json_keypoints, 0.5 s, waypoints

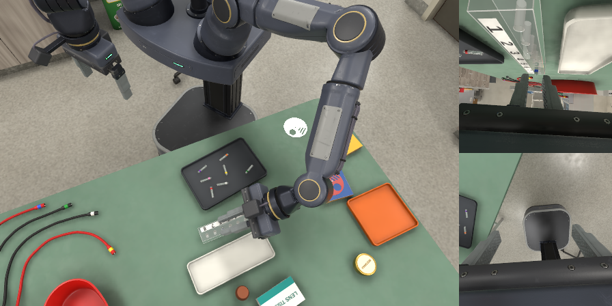R 437 86 221, 0 0 -100, 0 -100 0, 110. L 529 463 51, 58 -58 -57, 71 71 0, 20. Camera 681 561 753, -40 -24 -88, -54 84 1
{"right": {"points": [437.7, 85.8, 341.3, 437.4, 150.5, 221.1, 437.4, 20.5, 221.4]}, "left": {"points": [459.7, 532.9, 119.4, 543.6, 477.4, 51.0, 515.1, 448.9, 50.9]}}

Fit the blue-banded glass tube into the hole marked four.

{"right": {"points": [437.4, 85.6, 341.3, 437.3, 150.5, 221.2, 437.3, 20.5, 221.3]}, "left": {"points": [459.6, 532.6, 109.8, 540.7, 474.5, 41.2, 517.9, 451.6, 41.2]}}
